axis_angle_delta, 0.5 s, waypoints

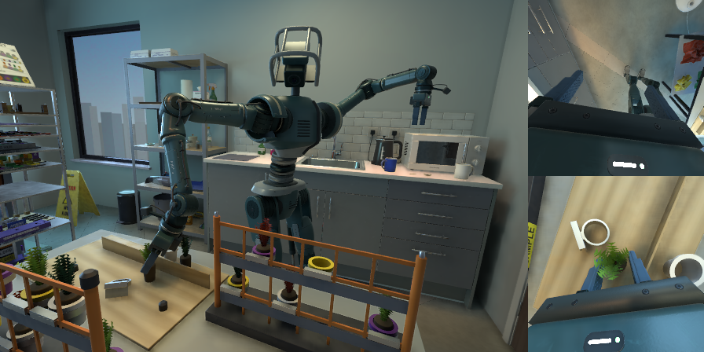R 52 -672 61, -32 -40 -86, -78 63 0, 43. L 419 405 485, 0 0 -100, 0 -100 0, 110. Base. Camera 759 -928 482, -68 70 -22, 71 70 3

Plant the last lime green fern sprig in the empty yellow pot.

right position: 0.1 0.1 1.6; rotation: 0.54 0.41 0.73 0.1; gripper: 3.1
left position: 0.0 0.0 0.0
base: 0.0 0.0 0.0
